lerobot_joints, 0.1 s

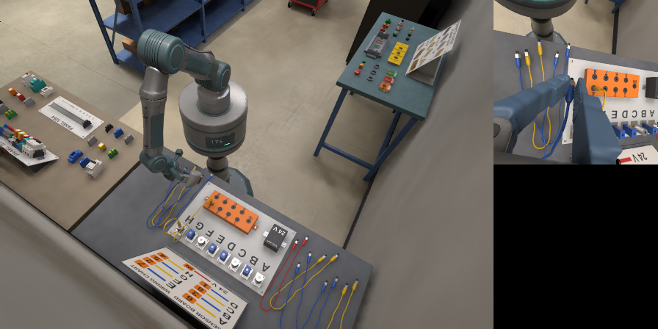R joints 38 39 119 21 47 -2, 361 -178 180, -14 45 -88, 82 55 15, 11. Torso joints 400. Base. Camera 1019 -147 1254, -52 18 -84, 25 97 5
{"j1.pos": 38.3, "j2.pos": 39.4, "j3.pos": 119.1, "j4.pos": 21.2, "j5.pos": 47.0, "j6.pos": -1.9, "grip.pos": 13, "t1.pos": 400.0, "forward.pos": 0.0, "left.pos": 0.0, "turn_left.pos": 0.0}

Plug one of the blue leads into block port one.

{"j1.pos": 30.6, "j2.pos": 35.4, "j3.pos": 124.7, "j4.pos": 29.2, "j5.pos": 34.9, "j6.pos": -3.7, "grip.pos": 0, "t1.pos": 400.0, "forward.pos": 0.1, "left.pos": -0.2, "turn_left.pos": 0.0}
